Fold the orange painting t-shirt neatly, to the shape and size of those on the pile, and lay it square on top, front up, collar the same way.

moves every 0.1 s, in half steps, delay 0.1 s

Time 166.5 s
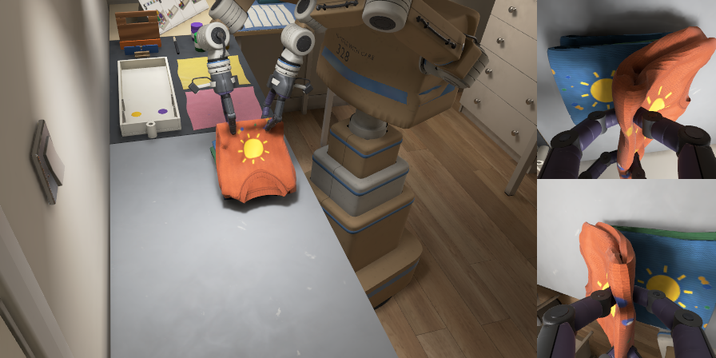C541 R487669496521590463478541588003t500489644i500509644e500595577 L510669503471593479532489406002t500511644i500492644e572581490

R498514518506498503500 L498516516504502502500
R500516517506498500500e496520493 L498516516504502502500
R498514516506500500500e496520493 L497514514
R500514514507500502500e499520490 L498514516504500502500
R500512514506498503500e503510492 L500512514
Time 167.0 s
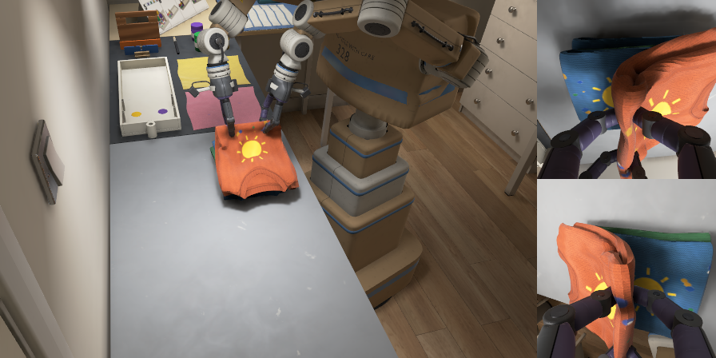C541 R485673500520593468477536590003t500489644i500509644e499596577 L508674507469594482531492405002t500511644i500492644e570584490

R501512513506498503500e502510493 L501512513504502502500
R500510511 L498510510
R501508510504500502500 L500508508
R501504507
hold
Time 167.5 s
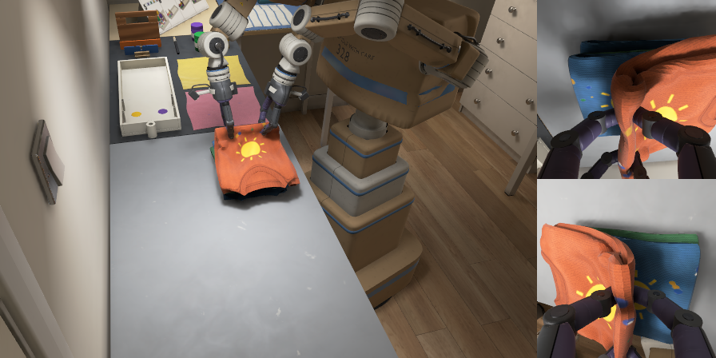C541 R485677503519594472476532592003t500489644i500509644e499598576 L508677509469594485530495405002t500511644i500492644e569587490

hold
hold
hold
hold
hold
R503496500
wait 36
R501500504 L501500504503500500500
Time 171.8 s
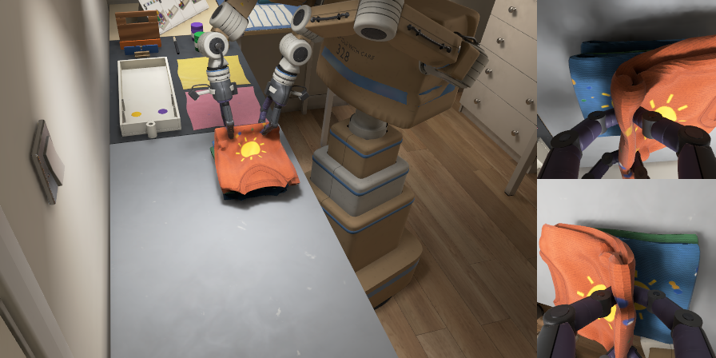C541 R485677503519594472476532592003t500489644i500509644e499598576 L508677509469594485530495405002t500511644i500492644e569587490

R501504507501500501500 L501504507
R500506511504500502500 L500506508
R500506511 L500506511501500501500
R498506513504498502500 L498506513
R500508514504498502500 L498508513501502501500
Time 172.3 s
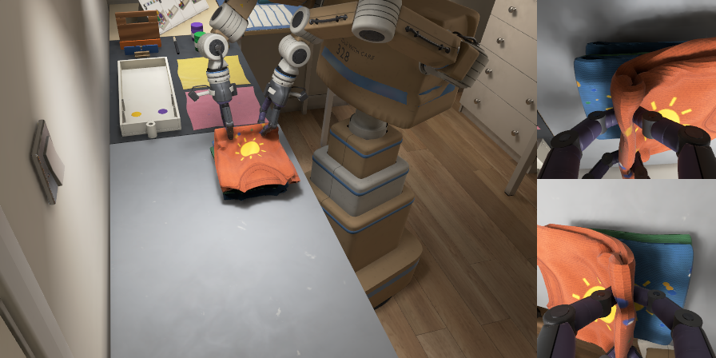C541 R484678504518595473476530592003t500489644i500509644e499598576 L507678511469594486530496405002t500511644i500492644e568588491

R500508514506500503500 L498510513503502500500
R500510514506500503500 L500510514504500502500
R500510514504500502500e500518492 L498510513
R500510514506500500500 L498510513501500501500e490522498
R498510513504500502500 L498510513501502501500e490524495
